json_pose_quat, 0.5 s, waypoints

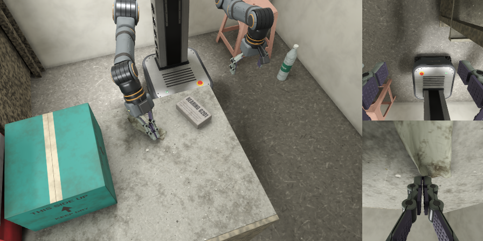R 756 -326 812, 51 19 -84, -34 94 0, 1. L 597 96 828, 0 0 -100, 0 -100 0, 106. Camera 1212 -388 1590, -52 18 -84, 32 95 1
{"right": {"position": [0.756, -0.326, 0.812], "rotation": [0.280, -0.167, 0.944, 0.050], "gripper": 0.001}, "left": {"position": [0.597, 0.096, 0.828], "rotation": [0.001, -1.000, 0.000, 0.001], "gripper": 0.106}}

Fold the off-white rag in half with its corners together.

{"right": {"position": [0.757, -0.319, 0.816], "gripper": 0.000}}
